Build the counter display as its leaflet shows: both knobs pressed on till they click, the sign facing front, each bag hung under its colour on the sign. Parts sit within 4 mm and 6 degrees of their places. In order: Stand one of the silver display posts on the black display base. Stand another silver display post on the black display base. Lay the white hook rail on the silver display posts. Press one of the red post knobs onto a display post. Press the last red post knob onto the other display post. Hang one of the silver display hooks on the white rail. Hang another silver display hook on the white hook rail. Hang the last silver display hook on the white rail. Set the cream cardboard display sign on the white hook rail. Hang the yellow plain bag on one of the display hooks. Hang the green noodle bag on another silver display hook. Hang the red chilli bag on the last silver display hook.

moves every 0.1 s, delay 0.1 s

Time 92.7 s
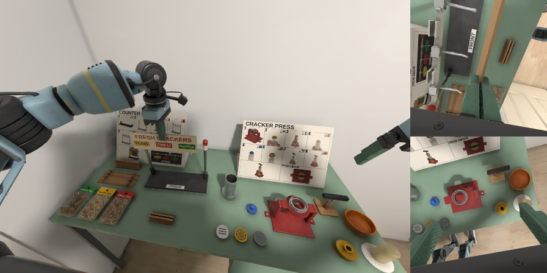C536 R608565308506595530599500483110e644552237 L466581357500600495488495401002e409538308

L506492534
L504498524501499500500
L501501513
hold
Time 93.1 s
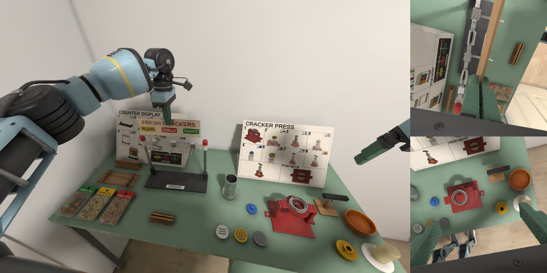C536 R608565308505595530599500483110e644552237 L469576372500600494489494401002e426536312

hold
hold
hold
hold
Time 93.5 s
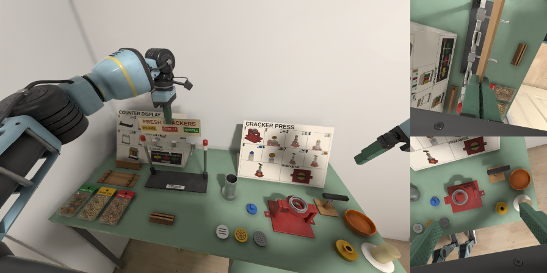C536 R608565308505595530599500483110e644552237 L469576373499600495489495401002e426536313

L501502503499500500500
L501505506
L502510508499500501500
L503512508499500501500
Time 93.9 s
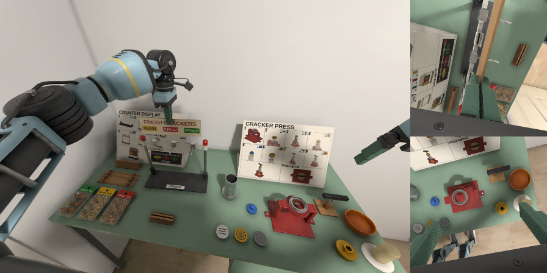C536 R608565308505595530599500483110e644552237 L469578374499600494489494401002e428536313

L502512505
L500511502
L500512500
L500511500
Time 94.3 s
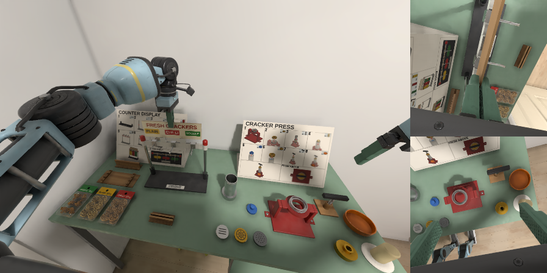C536 R608565308505595530599500483110e644552237 L469583376499600493489493401002e432539314

L500509500
L500506500
hold
hold
